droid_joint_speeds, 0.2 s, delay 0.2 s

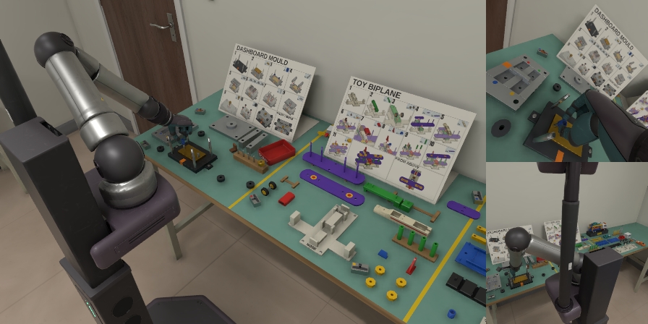R joints -81 58 -41 110 -12 -1 74, 442 305 74, 2 0 -100, 100 1 2, 4, tips 15 33 124, 17 58 126, 7 45 63, -10 43 56, -22 42 51. Torso joints 751. Base. Camera -243 -769 941, 53 57 -63, 69 -72 -8

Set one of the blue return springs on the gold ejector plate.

[0.00, 0.08, 0.00, 0.00, 0.03, -0.06, 0.02, 1.00, 0.000, 0.000, 0.000, 0.000, 0.000, 0.000, 0.000, 0.000, 0.000, 0.000, 0.000, 0.000, 0.000, 0.000, 0.000, 0.000, 0.000, 0.000, 0.00]
